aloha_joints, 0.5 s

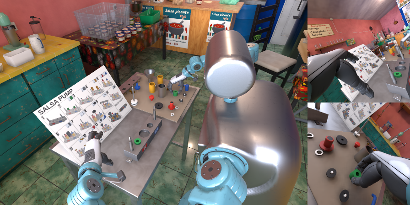R joints 89 108 -92 130 76 -41 14, 387 -419 36, 0 0 -100, 97 24 0, 24, tips 15 28 124, 21 67 125, 4 67 125. L joints 62 78 -51 120 126 -28 -25, 488 193 176, 15 -62 -77, -64 53 -56, 96, tips 15 12 123, 21 -106 124, 4 -106 125. Torso joints 225. Base. Camera 153 509 730, 30 -71 -63, -93 -36 -3
[1.091, 1.363, -0.883, 2.092, 2.207, -0.491, -0.438, 1.00, 0.015, 0.012, 0.123, 0.021, -0.106, 0.124, 0.004, -0.106, 0.125, 1.554, 1.883, -1.600, 2.269, 1.324, -0.711, 0.236, 0.25, 0.015, 0.028, 0.124, 0.021, 0.067, 0.125, 0.004, 0.067, 0.125, 0.225, 0.000, 0.000, 0.000]

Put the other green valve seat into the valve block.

[1.091, 1.363, -0.883, 2.091, 2.209, -0.491, -0.439, 1.00, 0.015, 0.012, 0.123, 0.021, -0.106, 0.124, 0.004, -0.106, 0.125, 1.654, 1.863, -1.439, 2.317, 1.440, -0.934, 0.283, 0.09, 0.016, 0.040, 0.121, 0.020, 0.057, 0.123, 0.004, 0.063, 0.124, 0.225, 0.000, 0.000, 0.000]
